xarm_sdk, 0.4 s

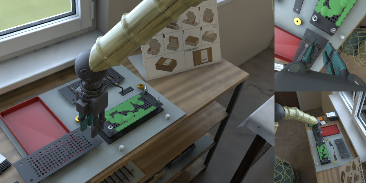R 690 -49 106, 0 1 -100, -100 0 0, 30. Base. Camera 283 406 798, 37 -65 -66, -82 -57 9
arm.set_servo_cartesian([690.2, -49.2, 106.1, -179.9, 0.3, -89.9])
arm.set_gripper_position(226)
base.move(0.0, 0.0, 0.0)

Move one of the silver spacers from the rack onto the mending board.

arm.set_servo_cartesian([663.9, -105.6, 103.9, -180.0, 0.2, -83.0])
